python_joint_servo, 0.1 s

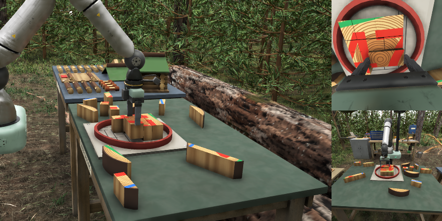R joints 3 32 -3 108 2 40 -7, 529 -45 91, 0 0 -100, 0 -100 0, 98. Torso joints 531. Base. Camera 170 -1289 497, 35 89 -28, 93 -36 4
arm.servo_j([0.051, 0.551, -0.051, 1.892, 0.040, 0.701, -0.125])
arm.gripper.move(0.098)
torso.move(0.531)
base.move(0.000, 0.000, 0.000)

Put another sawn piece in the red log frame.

arm.servo_j([0.050, 0.564, -0.050, 1.891, 0.041, 0.689, -0.124])
arm.gripper.move(0.088)
